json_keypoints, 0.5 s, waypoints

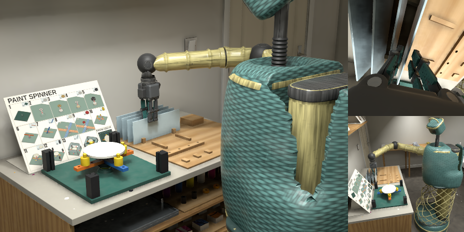R 800 -54 111, -3 0 -100, -99 -13 3, 24. Base. Camera -879 1062 731, 77 -57 -29, -60 -80 -1
{"arm": {"points": [803.9, -53.6, 231.3, 821.7, -51.0, 110.6, 778.4, -56.6, 112.0]}, "base": [0.0, 0.0, 0.000]}

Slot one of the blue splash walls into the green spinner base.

{"arm": {"points": [804.1, -54.0, 219.0, 822.1, -51.4, 98.4, 778.8, -57.0, 99.7]}}
